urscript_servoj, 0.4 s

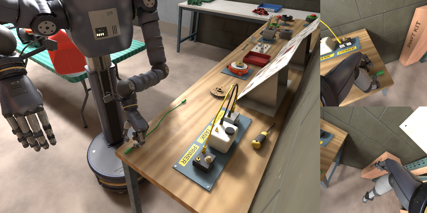R joints -26 121 19 115 82 -42 51, 523 -342 271, 0 0 -100, 100 0 0, 96, tips 15 -12 123, 21 106 124, 4 106 125, -13 107 122, -28 104 102. L joints 27 1 -58 94 -9 -77 88, 506 -113 29, 13 -41 -90, -95 -31 0, 14, tips 17 -27 106, 17 -67 107, 7 -44 75, -10 -40 66, -21 -39 59. Torso joints 766. Base. Camera 977 -294 626, -64 43 -63, 56 83 0
servoj([-0.4562, 2.1101, 0.3379, 2.0140, 1.4280, -0.7317, 0.8937]) # right
rq_move(0) # right
set_thumb([0.015, -0.012, 0.123]) # right
set_index([0.021, 0.106, 0.124]) # right
set_middle([0.004, 0.106, 0.125]) # right
set_ring([-0.013, 0.107, 0.122]) # right
set_little([-0.028, 0.104, 0.102]) # right
servoj([0.4668, 0.0095, -1.0114, 1.6357, -0.1625, -1.3514, 1.5294]) # left
rq_move(219) # left
set_thumb([0.017, -0.027, 0.106]) # left
set_index([0.017, -0.067, 0.107]) # left
set_middle([0.007, -0.044, 0.075]) # left
set_ring([-0.010, -0.040, 0.066]) # left
set_little([-0.021, -0.039, 0.059]) # left
set_torso([0.766])
set_base([0.000, 0.000, 0.0000])

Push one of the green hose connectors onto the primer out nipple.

servoj([-0.4580, 2.1103, 0.3379, 2.0143, 1.4261, -0.7307, 0.8954]) # right
servoj([0.4453, 0.0152, -1.0174, 1.5902, -0.1823, -1.2907, 1.5451]) # left
rq_move(238) # left
set_thumb([0.017, -0.032, 0.106]) # left
set_index([0.017, -0.062, 0.107]) # left
set_little([-0.021, -0.040, 0.059]) # left
